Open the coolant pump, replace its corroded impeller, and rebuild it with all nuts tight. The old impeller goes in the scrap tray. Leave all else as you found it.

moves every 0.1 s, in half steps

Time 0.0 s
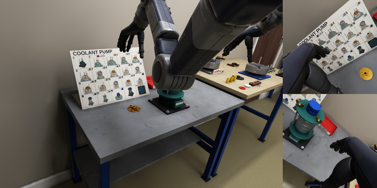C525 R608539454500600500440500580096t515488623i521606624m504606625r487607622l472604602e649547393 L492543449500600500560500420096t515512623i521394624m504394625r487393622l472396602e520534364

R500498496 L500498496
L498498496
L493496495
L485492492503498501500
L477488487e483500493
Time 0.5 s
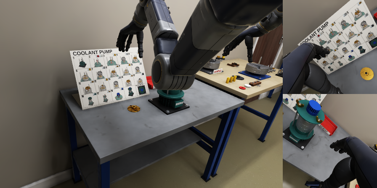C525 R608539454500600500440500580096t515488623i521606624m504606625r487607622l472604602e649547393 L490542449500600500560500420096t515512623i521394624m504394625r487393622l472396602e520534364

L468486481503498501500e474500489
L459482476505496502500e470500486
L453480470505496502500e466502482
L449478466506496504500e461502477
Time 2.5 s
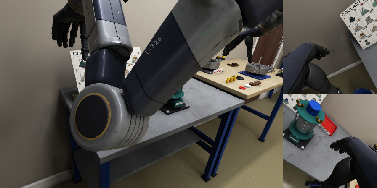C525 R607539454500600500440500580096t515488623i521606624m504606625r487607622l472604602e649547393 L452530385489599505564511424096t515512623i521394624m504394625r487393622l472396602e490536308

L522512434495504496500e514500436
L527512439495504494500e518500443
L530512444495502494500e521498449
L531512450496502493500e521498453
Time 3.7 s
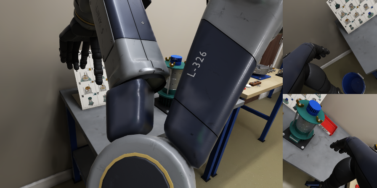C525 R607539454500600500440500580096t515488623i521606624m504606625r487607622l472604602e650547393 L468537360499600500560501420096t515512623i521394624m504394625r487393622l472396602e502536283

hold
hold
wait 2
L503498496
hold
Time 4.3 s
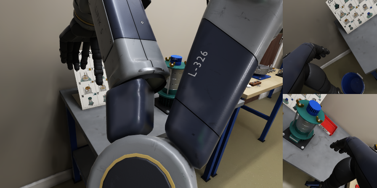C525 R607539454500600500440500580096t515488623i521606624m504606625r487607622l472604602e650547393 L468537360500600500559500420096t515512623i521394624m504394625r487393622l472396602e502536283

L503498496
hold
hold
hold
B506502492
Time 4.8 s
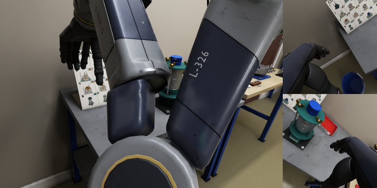C525 R607539454500600500440500580096t515488623i521606624m504606625r487607622l472604602e650547393 L468537359500600500559500420096t515512623i521394624m504394625r487393622l472396602e503536283

B519507477
B533511461
B542514450
B544514447
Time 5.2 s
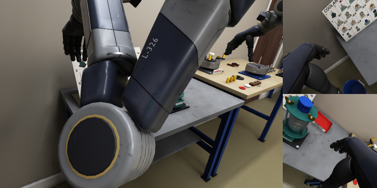C525 R610539459500600500449500586096t515488623i521606624m504606625r487607622l472604602e645547394 L462536379500600501551501414096t515512623i521394624m504394625r487393622l472396602e487536301

B540513453
B529510466
B513505483
hold
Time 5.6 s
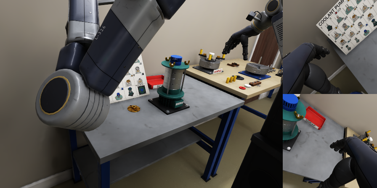C525 R611539466500600499459501591096t515488623i521606624m504606625r487607622l472604602e640547396 L455537403500600500541500409096t515512623i521394624m504394625r487393622l472396602e474536319

hold
hold
hold
hold
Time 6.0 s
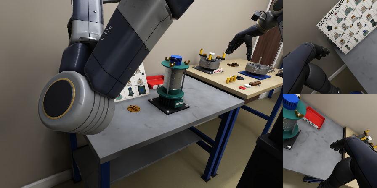C525 R613539463500600500459500591096t515488623i521606624m504606625r487607622l472604602e641547396 L457536400500600501541501409096t515512623i521394624m504394625r487393622l472396602e474536319

hold
hold
hold
hold
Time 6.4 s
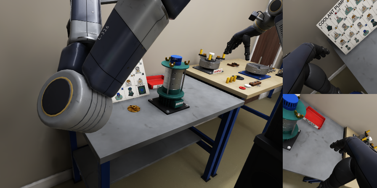C525 R612539464500600500459500591096t515488623i521606624m504606625r487607622l472604602e640547396 L456537401500600500541500409096t515512623i521394624m504394625r487393622l472396602e474536319

hold
hold
Ri501500500m501500500r500484501l500495502
Ri502500500r500456492l502471507
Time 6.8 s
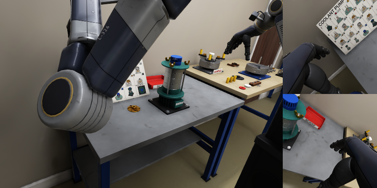C525 R612539464500600500459500591096t515488623i521606624m504606625r487602622l472603603e641547396 L456537401500600500541500409096t515512623i521394624m504394625r487393622l472396602e474536319

Ri502500500m502500500r502439465l506443491
Rr503455448l507443463
Rl504470455
Rl500494469
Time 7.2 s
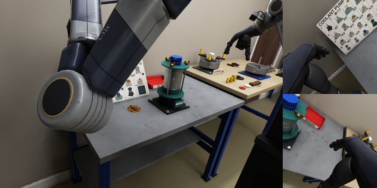C525 R612539464500600500459500591096t515488623i523606624m506606625r490540573l479538572e641547396 L456536401500600500541500409096t515512623i521394624m504394625r487393622l472396602e474536319

Rl500500491
Rr500500496l501500496
R498498501500498500500
R491498505502494499500r500500498
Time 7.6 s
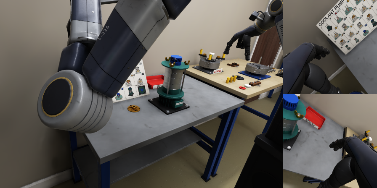C525 R612539464500600500458500591096t515488623i523606624m506606625r490540567l479539560e641546396 L456537401500600500541500409096t515512623i521394624m504394625r487393622l472396602e474536319

R481498512502488499500r500500499e516490514
R469496518502482499500e531482525
R456494525503478501500e537474537
R444494527503472501500e540468547
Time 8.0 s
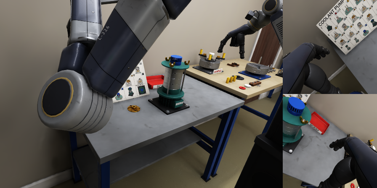C525 R605538469501600501447500585096t515488623i523606624m506606625r490540566l479539560e647543402 L456537401500600500541500409096t515512623i521394624m504394625r487393622l472396602e474536319

R433492528503468501500e540458556
R425492525502466499500e538448566
R416494521500466500500e534440575
R412494516500466500500e526434581
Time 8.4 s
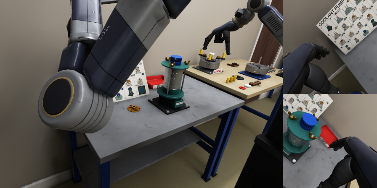C525 R589537475501600501427500569096t515488623i523606624m506606625r490540566l479539560e655531417 L456537401500600500541500409096t515512623i521394624m504394625r487393622l472396602e474536319

R411494514498468501500e516426584
R411492510496470502500e505420585
R414490508498474501500e495418581
R418488506499480503500e487416574
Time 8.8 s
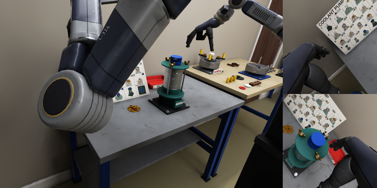C525 R571536478502600500415502552096t515488623i523606624m506606625r490540566l479539560e656514436 L456537401500600500541500409096t515512623i521394624m504394625r487393622l472396602e474536319

R424486505499484503500e476420566
R431484506499486503500e471424558
R439482504501488502500e467432549
R448482504501492502500e470440538
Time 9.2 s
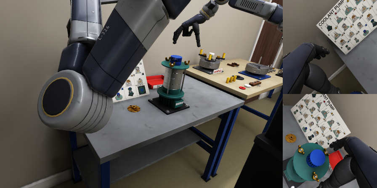C525 R553532480501600499409502541096t515488623i523606624m506606625r490540566l479539560e650496449 L456537401500600500541500409096t515512623i521394624m504394625r487393622l472396602e474536319

R459484503501496502500e478452527
R472486503502498504500e480466517
R483490502e491478509
Re496488505
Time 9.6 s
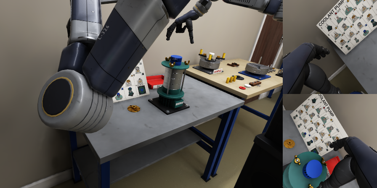C525 R546530481500600500408500539096t515488623i523606624m506606625r490540566l479539560e646488453 L456537401500600500541500409096t515512623i521394624m504394625r487393622l472396602e474536319

hold
hold
hold
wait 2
R503498496
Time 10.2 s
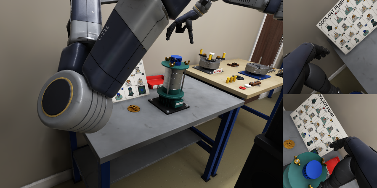C525 R546530481500600500408500539096t515488623i523606624m506606625r490540566l479539560e646487454 L456537401500600500541500409096t515512623i521394624m504394625r487393622l472396602e474536319

hold
hold
R501512497t500502501i500497501m500498500
R501524497t500510501i500487501m500490500
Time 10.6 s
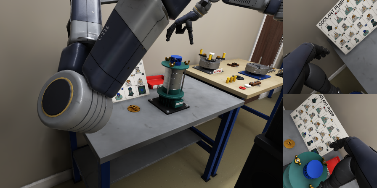C525 R546531480500600500408500539096t515489624i523603625m506605625r490540566l479539560e646488453 L456537401500600500541500409096t515512623i521394624m504394625r487393622l472396602e474536319

R501530497t500511501i500486501m500488500
R501530497t500513501i501489500m500488500
R501530497t500506501i500499500m500497500
R501528497502500499500t501525499i499489500m500488499r500501498l500501498
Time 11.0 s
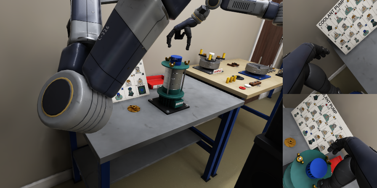C525 R546537480500600500408500539074t515502625i524590626m506593625r490540566l479539560e646492453 L456537401500600500541500409096t515512623i521394624m504394625r487393622l472396602e474536319

R501530497t500503500i500499500m500498500r500501500l500500499
R499530498t501522497i500487499m500487498r500500498l500500499
R499530498t499491499i501503499m500502500r500500501l500500501
R501532497i500504500
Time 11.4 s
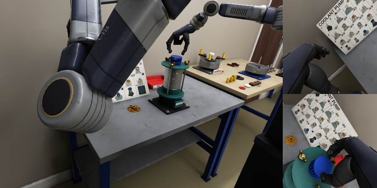C525 R546545480500600500408500539055t515515624i524584625m506585625r490540566l479539559e646496452 L456537401500600500541500409096t515512623i521394624m504394625r487393622l472396602e474536319

R501538497e498514496
R502538499
R504522498
R503506496
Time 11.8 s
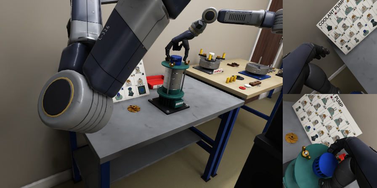C525 R546552480500600500408500539067t515506624i523588626m506588625r490540566l479539560e646499451 L456537401500600500541500409096t515512623i521394624m504394625r487393622l472396602e474536319

R501500497
Rt500506501i500497500m500496501
Rt500514501i500489500m500488501
Rt500513500m500488500
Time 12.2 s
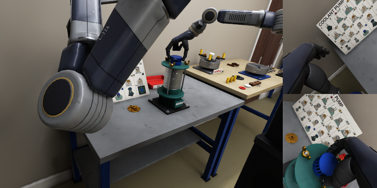C525 R546552480500600500408500539057t515512625i523584626m506583626r490540566l479539560e646499451 L456537401500600500541500409096t515512623i521394624m504394625r487393622l472396602e474536319

Rt500505500i500489500m500489500
Rt501509498i500497499m500495498r500500499
Rt503532492i499486497m500485495r500500497l500500498
Rt506552480i498477494m499476491
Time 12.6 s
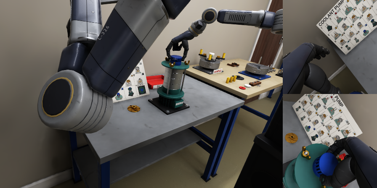C525 R546552480500600500408500539050t515515624i524580625m506580625r490540564l479539558e646499451 L456537401500600500541500409096t515512623i521394624m504394625r487393622l472396602e474536319

Rt506555476i497473494m499473490r500500497l501500497
Rt507556474i497470492m500469488r500500497
Ri497469492r500500497l501501498
Rr500500497l500500498
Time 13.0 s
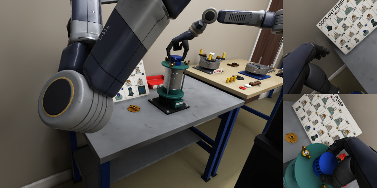C525 R546552480500600500408500539049t516516624i525579625m507580625r490540561l479540556e646499451 L456536401500600500541500409096t515512623i521394624m504394625r487393622l472396602e474536319

Rt506554475i496470492m498470489r500500497l500500498
Rt504550480i496473494m498472491l500500498
R500496496t504544484i496477495m499476492r500501497l500501498
R499484498t504540487i496479496m500478494l500501498
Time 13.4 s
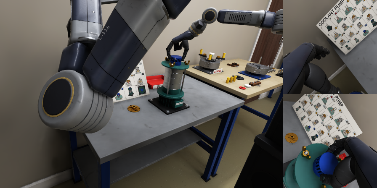C525 R546552480501600500408500539049t515516624i525580625m506580625r491541558l479540553e646499451 L456537401500600500541500409096t515512623i521394624m504394625r487393622l472396602e474536319

R502470499t503538488i497480496m500479494l500501498
R510456497t503537489i497481496m500480494r499501499
R524452494t503538488i498480496m500479494l500501499
R556466491t504544485i497477495m500476493r499502499e548480475
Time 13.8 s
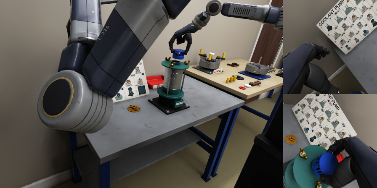C525 R549543480500600501408500538049t515515624i524580625m505580625r490542556l478542551e648496451 L456537401500600500541500409096t515512623i521394624m504394625r487393622l472396602e474536319

R587484486t505549481i497473494m500473491
R602496484500502500500t505552478i497471493m500472490
R604502484
R603514485e565512421
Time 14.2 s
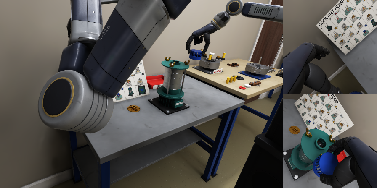C525 R572542477500600501408499540049t515516624i524579625m505579625r490543556l478542551e664496437 L456536401500600500541500409096t515512623i521394624m504394625r487393622l472396602e474536319

R596528485t505551479i497472493e555510422
R581548487499502498500t505550480i497473494m501473491
R569568489t504548481i497474494m501474491
R554584492t504546483i497475495m500475492
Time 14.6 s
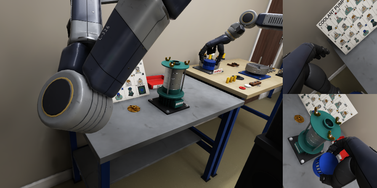C525 R587552475500600501408500540049t515515624i524579625m506579625r490543556l478542551e674502420 L456536401500600500541500409096t515512623i521394624m504394625r487393622l472396602e474536319

R539592493500502500500t504545484i497476495m499476492
R526596493t504544485i497477495e494538471
R516598496499502498500
R510600497
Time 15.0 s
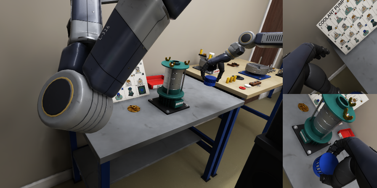C525 R594574474501600500409500541049t515515624i524579625m505579625r490543556l478542551e673511412 L456536401500600500541500409096t515512623i521394624m504394625r487393622l472396602e474536319

R504600498
R502600499502502499500
R501600497e472544494
R501598497e470540498
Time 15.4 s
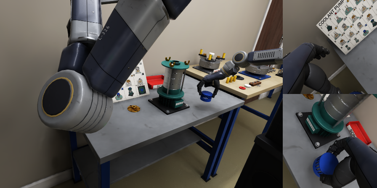C525 R594596474501600500409501542049t515515624i524579625m505579625r490543556l478542551e667522410 L456537401500600500541500409096t515512623i521394624m504394625r487393622l472396602e474536319

R502590499501502502500e468540499
R499564498
R499534498
R502512499
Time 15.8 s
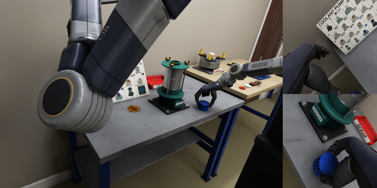C525 R594611474500600500410500543049t515515624i524579625m505579625r490543556l478542551e662528410 L456537401500600500541500409096t515512623i521394624m504394625r487393622l472396602e474536319

R502502499
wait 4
R500498500
hold
hold
hold
Rt501523495i499488498m501488497
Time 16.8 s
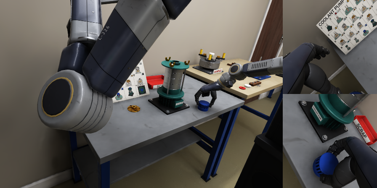C525 R594612474500600500410500543049t515515624i524579625m505579625r490543556l478542551e662528410 L456537401500600500541500409096t515512623i521394624m504394625r487393622l472396602e474536319

Rt501500500i500499500m500499500
Rt500499500i500502500m500501500
Rt500498500i500503500m500503500
Rt500498500i500504500m500504500
